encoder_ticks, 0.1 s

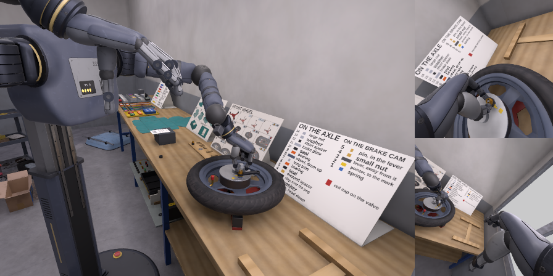R joints 87 79 -62 126 91 -59 15, 469 -241 459, 21 15 -97, 79 55 26, 96, tips 15 -11 124, 21 103 125, 4 105 126, -13 105 122, -28 103 103. L joints 79 37 -105 98 39 -66 90, 589 161 147, -1 0 -100, -98 -19 0, 4, tips 16 -31 124, 16 -54 125, 7 -45 63, -10 -42 56, -22 -42 51. Torso joints 806. Base. Camera 694 -568 523, -29 89 -34, 95 32 2
3033,2949,1337,3481,3087,1373,2223,96,15,-11,124,21,103,125,4,105,126,-13,105,122,-28,103,103,2947,2468,859,3158,2486,1301,3072,4,16,-31,124,16,-54,125,7,-45,63,-10,-42,56,-22,-42,51,806,0,0,2048

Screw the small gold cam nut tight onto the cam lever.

3033,2948,1337,3480,3086,1372,2223,96,15,-11,123,21,105,125,4,105,126,-13,106,122,-27,103,103,2950,2490,851,3162,2488,1370,2993,0,16,-44,120,18,-42,120,7,-45,63,-10,-42,56,-21,-41,52,806,0,0,2048
